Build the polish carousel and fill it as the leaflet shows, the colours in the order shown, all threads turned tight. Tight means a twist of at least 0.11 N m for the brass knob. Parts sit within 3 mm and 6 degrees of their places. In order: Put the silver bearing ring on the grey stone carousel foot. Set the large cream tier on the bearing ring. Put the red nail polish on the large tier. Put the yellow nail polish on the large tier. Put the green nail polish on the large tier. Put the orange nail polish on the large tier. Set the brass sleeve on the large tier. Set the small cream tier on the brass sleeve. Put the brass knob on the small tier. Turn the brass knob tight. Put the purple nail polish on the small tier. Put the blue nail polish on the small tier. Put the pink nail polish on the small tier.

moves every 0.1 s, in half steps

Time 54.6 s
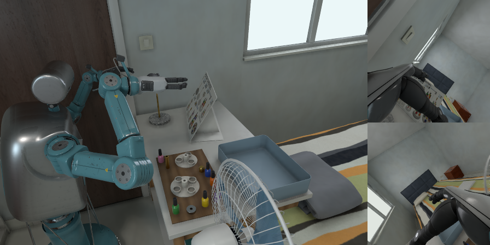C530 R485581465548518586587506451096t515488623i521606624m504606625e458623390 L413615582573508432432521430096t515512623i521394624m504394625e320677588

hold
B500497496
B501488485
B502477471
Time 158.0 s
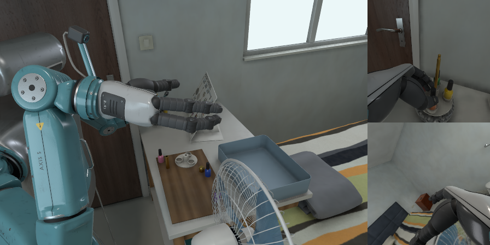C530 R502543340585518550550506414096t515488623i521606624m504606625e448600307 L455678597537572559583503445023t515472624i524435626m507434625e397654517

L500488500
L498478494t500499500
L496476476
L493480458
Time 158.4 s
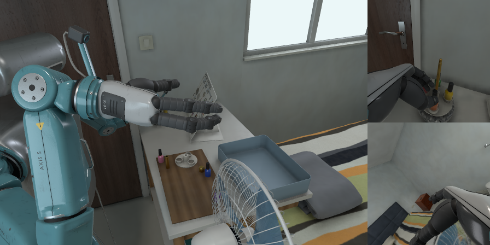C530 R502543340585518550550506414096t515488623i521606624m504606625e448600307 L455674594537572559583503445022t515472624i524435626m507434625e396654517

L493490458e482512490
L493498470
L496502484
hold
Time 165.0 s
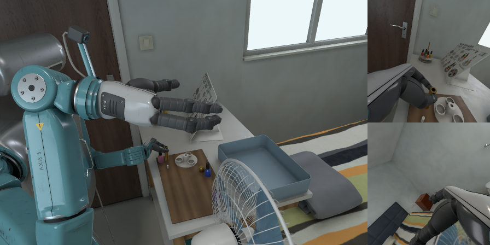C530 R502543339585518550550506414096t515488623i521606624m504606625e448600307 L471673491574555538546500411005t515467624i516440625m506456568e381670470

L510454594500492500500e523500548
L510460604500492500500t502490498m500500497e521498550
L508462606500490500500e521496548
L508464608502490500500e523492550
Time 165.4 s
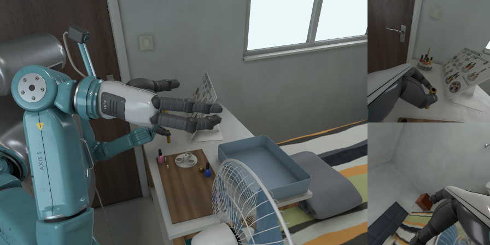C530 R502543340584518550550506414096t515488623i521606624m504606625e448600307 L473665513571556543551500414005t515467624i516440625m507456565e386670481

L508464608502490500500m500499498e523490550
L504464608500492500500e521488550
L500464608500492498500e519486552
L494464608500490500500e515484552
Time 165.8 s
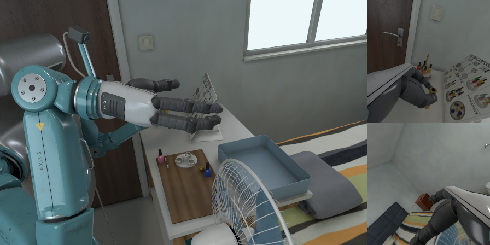C530 R502543340584518550550506414096t515488623i521606624m504606625e448600307 L473658536569555547556500417005t515467624i516440625m507455563e391667492

L490462606500490500500e515482550
L486462606500490500500e511480550
L480464606502490500500e505480550
L476464606502492500500e503478548
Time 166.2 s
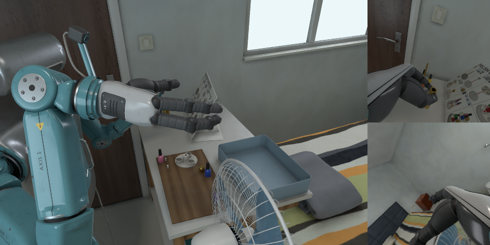C530 R502543340584518550550506414096t515488623i521606624m504606625e448600307 L470650559565555552562500421005t515467624i516440625m507455563e393663502

L470464604500492500500e499476548
L466464601500490500500e499474546
L462464599500490500500e497474544
L460464599500492500500e495472544
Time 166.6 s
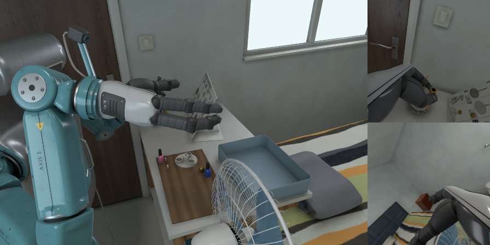C530 R502543340584518550550506414096t515488623i521606624m504606625e448600307 L463643581562556555567500426005t515467624i516440625m507455563e393658512

L458464599502492498500e495470544
L458464599502492498500t503490497i501510497e497468542
L460472593500492500500e499470538
L465482581500492500500e499472532
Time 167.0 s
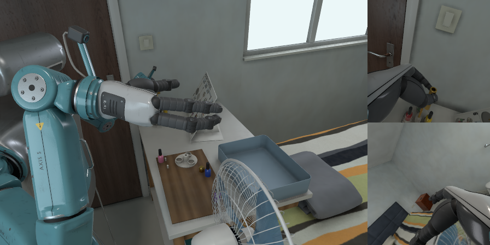C530 R502543340584518550550506414096t515488623i521606624m504606625e448600307 L455637599560555558570499429005t516467624i516440625m507455563e392651521

L475498560502492500500
L487510530
L496514510
L498510500
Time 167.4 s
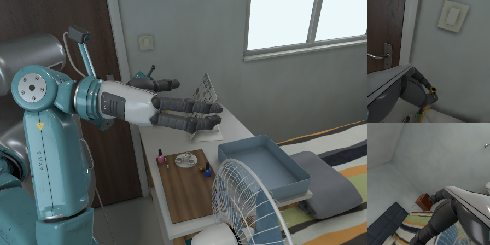C530 R502543340584518550550506414096t515488623i521606624m504606625e448600307 L452638607558555561573500431005t517467624i516440626m507455563e392649523

L500504500
L500502500
hold
Lt500491497
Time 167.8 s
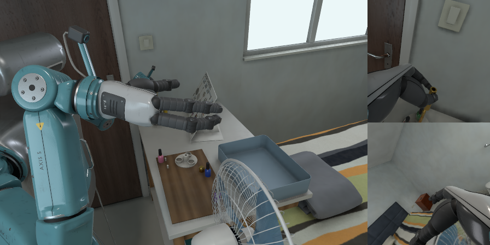C530 R502543340585518550550506414096t515488623i521606624m504606625e448600307 L452638607558555561573500431005t517467624i516440626m507455563e392650523

hold
hold
L500504498500500502500
L500508498502500504500
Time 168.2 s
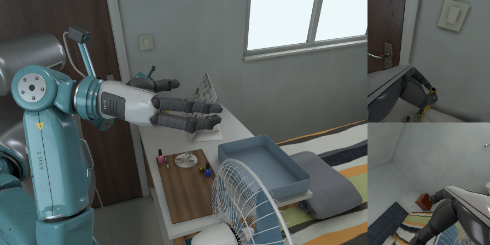C530 R502543340585518550550506414096t515488623i521606624m504606625e448600307 L452639607557555561573501431005t516467624i516440625m507455563e392650523

L498510498504500504500
L498510498
L500512498
L500512500
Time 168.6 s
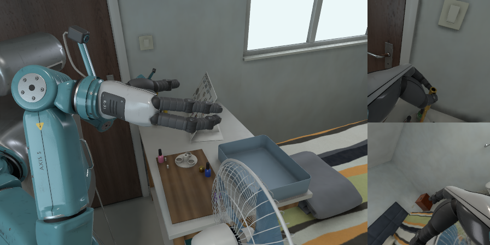C530 R502543340585518550550506414096t515488623i521606624m504606625e448600307 L451641607556555562573503431005t516467624i516440625m507455563e391651522

L500512500
L500510500
L500510500
L500512500
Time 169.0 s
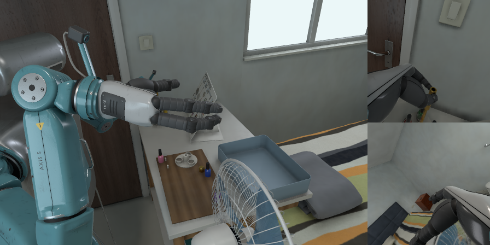C530 R502543340585518550550506414096t515488623i521606624m504606625e448600307 L451644607556555562573503431005t516467624i516440625m507455563e391651521

L500512500
L500510500
hold
hold
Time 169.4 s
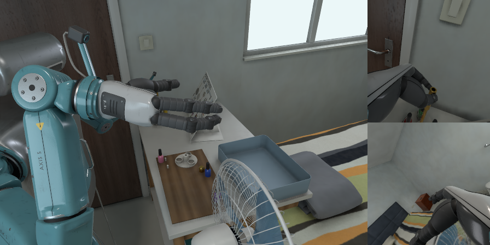C530 R502543340585518550550506414096t515488623i521606624m504606625e448600307 L451645607556555562573503431005t516467624i516440625m507455563e390652520

hold
L500512500
L500526500e490506496
L498550498e486510488
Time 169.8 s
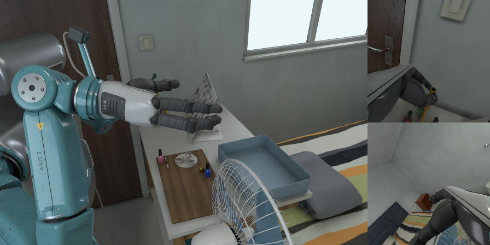C530 R502543340585518550550506414096t515488623i521606624m504606625e448600307 L451649607556555562573503431005t516467624i516440625m507455563e390653520

L498566500e488516482
L500576500e492518478
L500576500e494516480
L500560500
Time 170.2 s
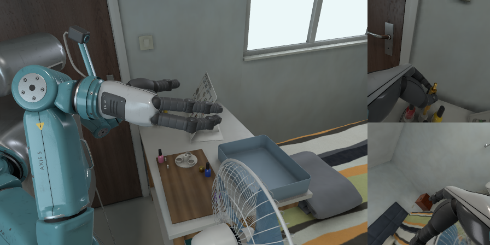C530 R502543340584518550550506414096t515488623i521606624m504606625e448600307 L451663607556555562573503431005t516467624i516440625m507455563e388656516

L498544498
L500528498
L500522498
hold
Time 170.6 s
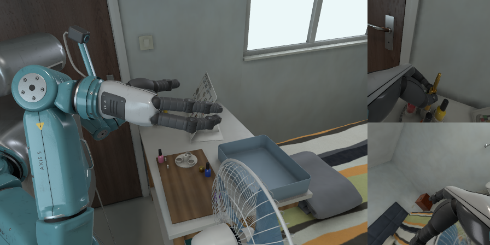C530 R502543340584518550550506414096t515488623i521606624m504606625e448600307 L451671607556555562573503431005t516467624i516440625m507455563e388657514

hold
L500500500
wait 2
Lt500495499i501505499
Lt500501500i500501500
L500498500i500499500
Lt500502500i500499500
Lt500502500i500498500
Lt500503500i499497500
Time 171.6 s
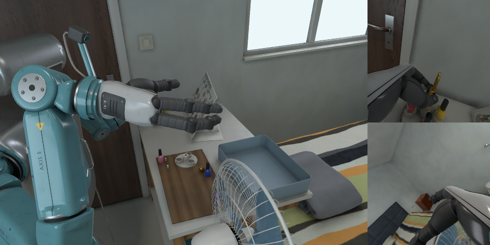C530 R502543340585518550550506414096t515488623i521606624m504606625e448600307 L451670607556555562573503431009t516470624i516437626m507455563e388657514

Lt500504500i500494499m500500502
Lm500501507
Li500497500m500500505
Lt499501500m500500506
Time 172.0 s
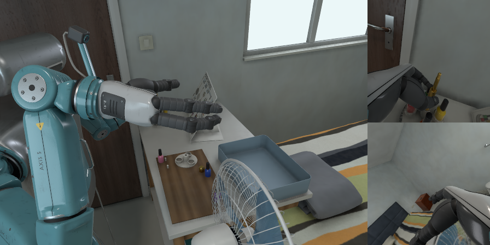C530 R502543340585518550550506414096t515488623i521606624m504606625e448600307 L451670607556555562573503431015t516474624i516432625m507456569e388657514

L494498494m500500505
L484494484m500501504
L477490468t500506500i500495500m500500502
L473488448500502500500t500507500i500494500m500500502e458516473
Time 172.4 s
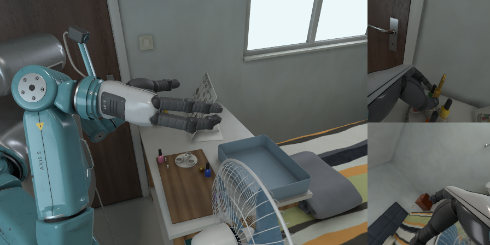C530 R502543340585518550550506414096t515488623i521606624m504606625e448600307 L448669602556555562572503431019t515477624i515429626m507456573e385659511

L481492426500504502500e457520463
L498498408498508502500e463522455
L516504398498512502500e475522452
L530508394498514502500e485520452
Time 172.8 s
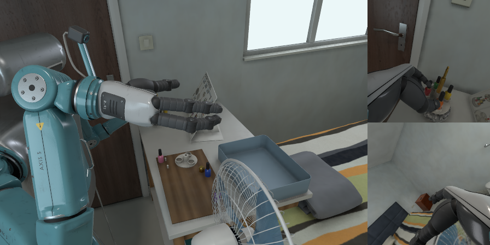C530 R502543340585518550550506414096t515488623i521606624m504606625e448600307 L448668585559556558569503427025t515481624i515426626m507456575e377663503

L536512395498514502500e495518452
L540512395496514502500e499516454
L540514395496514502500e503514454
L540512397498514502500e498508472
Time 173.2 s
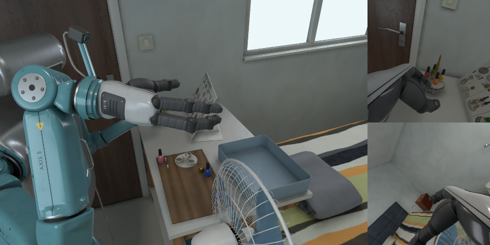C530 R502543340585518550550506414096t515488623i521606624m504606625e448600307 L455671563564558551561503421025t515481624i515426626m507456575e376667493

L540512397498514502500e496504486
L540514397496514502500e502504484
L540514397496514502500e506502492
L540512397498514502500e512502494
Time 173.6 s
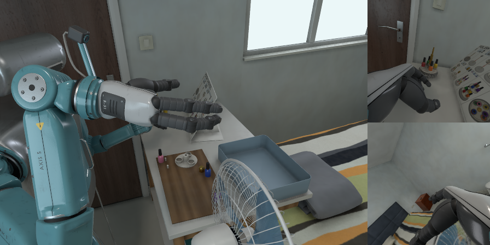C530 R502543339585518550550506414096t515488623i521606624m504606625e448600307 L465674538568560543552502415025t515481624i515426626m507456575e376668489

L538512397498514502500e518502494
L538514397496514502500e524504488
L540514397496514502500e530502493
L540514397496514502500e536502491
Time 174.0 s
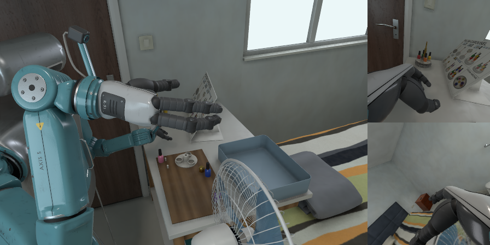C530 R502543340585518550550506414096t515488623i521606624m504606625e448600307 L473676516571562535544501410025t515481624i515426626m507456575e381668487

L536512405498512502500e534504479
L529510418498510502500e529506468
L523506438498508502500
L515504462498506500500
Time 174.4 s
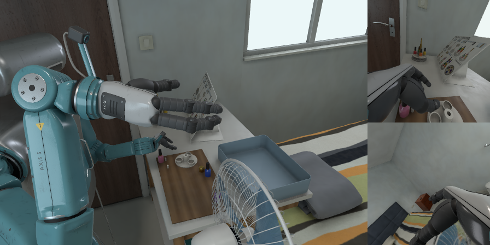C530 R502543339585518550550506414096t515488623i521606624m504606625e448600307 L479678501572563530538501408025t515481624i515426626m507456575e387669482

L508504480498504500500
L504502492
L502500496
hold
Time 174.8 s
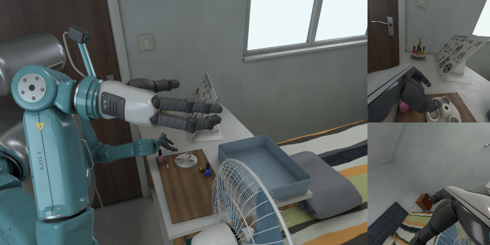C530 R502543340585518550550506414096t515488623i521606624m504606625e448600307 L480679498572563529537500407025t515481624i515426626m507456575e388669480

hold
hold
L508510500
L518520498
L532534497
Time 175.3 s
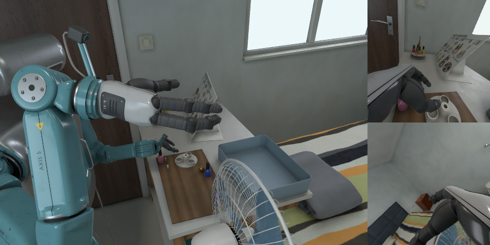C530 R502543340585518550550506414096t515488623i521606624m504606625e448600307 L481681498572563529537500407025t515481624i515426626m507456575e389669480

L540544497e530498499
L540544497e534494511
L534538501e532492519
L524528502e522494512
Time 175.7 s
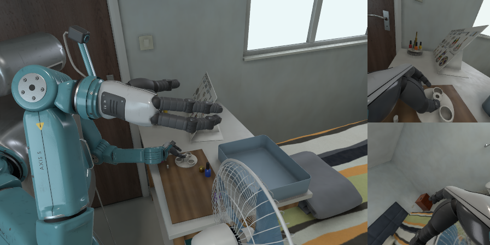C530 R502543340584518550550506414096t515488623i521606624m504606625e448600307 L489688497572563529537500407025t515481624i515426626m507456575e396668481

L518522502t500497500i500504500
L514518502t500495500i500506500
L512514504t500495500i500506500
L508508504t500496500i500506500
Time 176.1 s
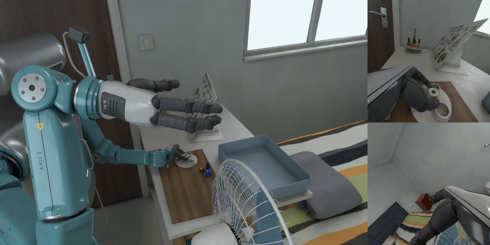C530 R502543340585518550550506414096t515488623i521606624m504606625e448600307 L493693498572563529537500407018t515477624i516431626m507456575e399668481

L502504502t500496500i500506500
Lt500496500i500506500
Lt500496500i500506500
Lt500498500i500504499
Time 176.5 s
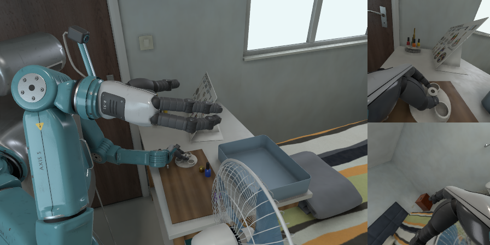C530 R502543340585518550550506414096t515488623i521606624m504606625e448600307 L493694498572563529537500407013t515474625i515436626m507456575e399668481

Lt500493498i501508497m500500498
Lt501488497i502512496m500500497
Lt501486496i502513496m500500497
Lt501486496i502513496m500500497
